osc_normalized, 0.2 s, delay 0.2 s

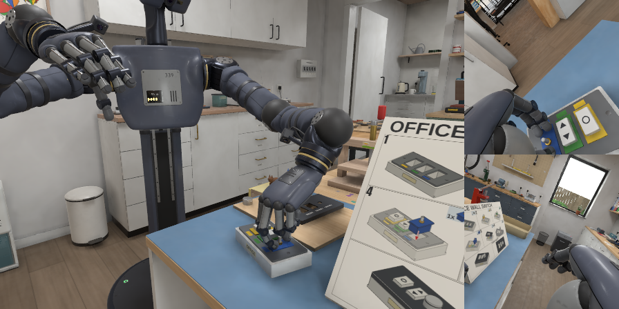R 635 -118 302, 28 43 -86, 86 28 43, 96, tips 15 -12 123, 21 106 124, 4 106 125, -13 107 122, -28 104 102. L 676 138 47, 0 0 -100, -19 98 0, 18, tips 15 -30 124, 24 -63 125, 7 -63 125, -10 -40 66, -21 -39 59. Base. Camera 1099 -92 315, -92 31 -23, 32 95 -2

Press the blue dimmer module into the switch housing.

[0.000, 0.000, 0.000, 0.000, 0.000, 0.000, -1.00, 0.000, 0.000, 0.000, 0.000, 0.000, 0.000, 0.000, 0.000, 0.000, 0.000, 0.000, 0.000, 0.000, 0.000, 0.000, 0.001, 0.000, 0.110, 0.000, 0.000, 0.000, 0.63, 0.000, 0.000, 0.000, 0.000, 0.000, 0.000, 0.000, 0.000, 0.000, 0.000, 0.000, 0.000, 0.000, 0.000, 0.000, 0.000, 0.000, 0.000]
